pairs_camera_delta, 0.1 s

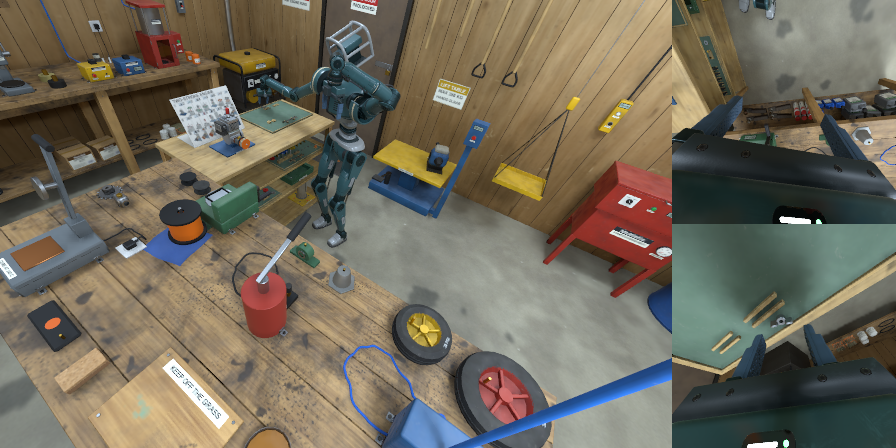R -605 -1016 2332, -28 45 85, -87 25 -42, 54. L -22 -529 1313, -12 71 69, 56 62 -54, 110. Base. Camera 1887, 12 -71 -69

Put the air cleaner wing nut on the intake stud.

R: position x=-1 y=+8 z=+13 rotation rx=+0.0 ry=+0.8 rz=+0.5 grip=-6 | L: position x=+0 y=+0 z=+0 | base forward=+0 left=+0 turn_left=+0.0
